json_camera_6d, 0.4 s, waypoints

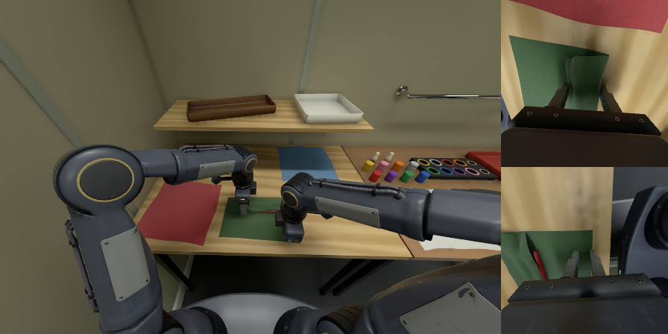R 117 221 545, 0 74 67, -3 67 -74, 21. L -25 142 639, 0 74 67, 2 -67 74, 57. Base. Head 0 42. Camera 549, 0 -74 -67
{"right": {"position": [0.117, 0.221, 0.545], "rotation": [1.000, 0.014, -0.021, -0.025, 0.669, -0.743], "gripper": 0.021}, "left": {"position": [-0.025, 0.142, 0.639], "rotation": [-1.000, -0.015, 0.016, 0.022, -0.673, 0.739], "gripper": 0.057}, "base": [0.000, 0.000, 0.000], "head": [-0.001, 0.735]}

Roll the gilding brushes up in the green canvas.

{"right": {"position": [0.118, 0.227, 0.549], "rotation": [1.000, 0.014, -0.022, -0.026, 0.670, -0.742], "gripper": 0.021}, "left": {"position": [-0.025, 0.142, 0.639], "rotation": [-1.000, -0.016, 0.016, 0.022, -0.673, 0.739], "gripper": 0.052}, "base": [0.000, 0.000, 0.000], "head": [-0.001, 0.736]}
